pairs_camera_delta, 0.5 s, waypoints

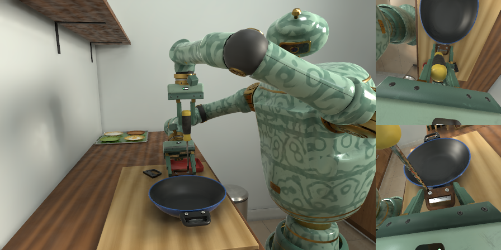R -20 158 832, 14 72 -68, -99 5 -15, 71. L -5 -13 800, 3 98 21, -100 4 -4, 29. Base. Camera 384, -1 -98 -19

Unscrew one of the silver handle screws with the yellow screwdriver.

R: position x=+0 y=+0 z=+0 grip=-10 | L: position x=+4 y=+1 z=-1 rotation rx=+2.2 ry=+63.1 rz=+13.7 grip=-29 | base forward=+0 left=+0 turn_left=+0.0
